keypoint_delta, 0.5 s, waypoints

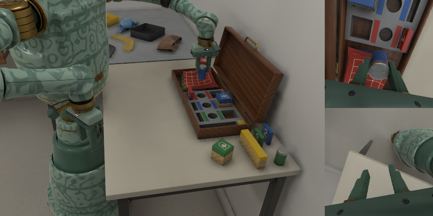R -217 592 697, 0 100 0, -75 -1 66, 40. L 188 601 1197, 0 100 0, -98 0 -19, 35. Base. Camera 1537, 1 56 83, 100 -1 0

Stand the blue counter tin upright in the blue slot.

R500500500500500500500500500 L512518388535500506467500492 B500500500
